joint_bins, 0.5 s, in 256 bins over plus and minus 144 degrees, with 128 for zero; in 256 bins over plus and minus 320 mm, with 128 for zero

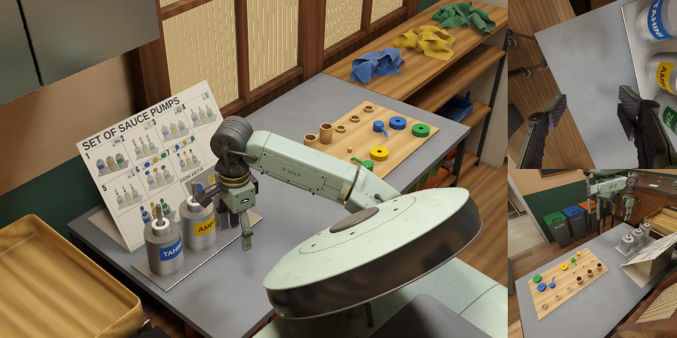R joints 83 110 -67 106 -64 105 -47, 612 -181 167, 0 0 -100, 98 -22 0, 70. Torso joints 610. Base. Camera -131 398 1042, 61 -52 -60, -66 -75 -3

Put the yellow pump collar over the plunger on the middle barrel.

128 128 128 128 128 128 128 148 128 137 109 127
